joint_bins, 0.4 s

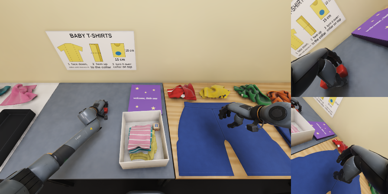R joints -17 35 28 118 -123 78 157, 427 -372 244, 0 -1 -100, 97 26 0, 30, tips 17 24 123, 26 70 125, 6 70 124, -15 70 121. L joints 13 34 -35 72 -5 -23 54, 638 286 31, 27 -1 -96, -96 2 -27, 49, tips 17 -14 123, 26 -79 125, 6 -79 125, -13 -40 67. Torso joints 776. Base. Head 0 49. Camera 128 0 748, 66 0 -75, 0 -100 0

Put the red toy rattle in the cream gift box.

129 128 127 128 128 128 128 79 128 128 128 128 128 128 128 128 128 128 128 128 130 124 129 119 126 133 128 129 128 128 128 128 128 128 128 128 128 128 128 128 128 128 128 128 128 128
